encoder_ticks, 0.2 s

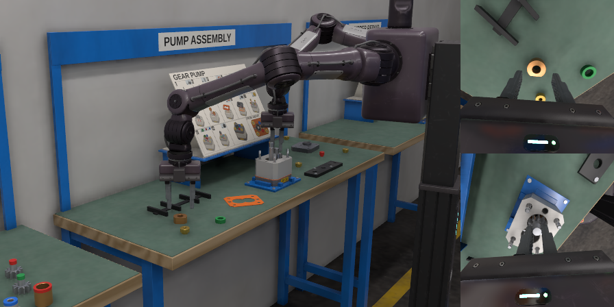R joints 106 -1 -114 92 -65 15 70, 423 63 974, 0 0 -100, -92 -39 0, 15. L joints 96 57 -126 58 -65 18 -148, 515 536 906, 0 0 -100, -88 -48 0, 52. Torso joints 789. Base. Camera -281 1793 1444, 44 -86 -26, -89 -46 1
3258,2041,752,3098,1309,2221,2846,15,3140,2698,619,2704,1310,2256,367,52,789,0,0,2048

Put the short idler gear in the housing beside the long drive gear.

3251,2039,748,3096,1313,2215,2844,7,3140,2698,619,2704,1310,2256,367,52,789,0,0,2048
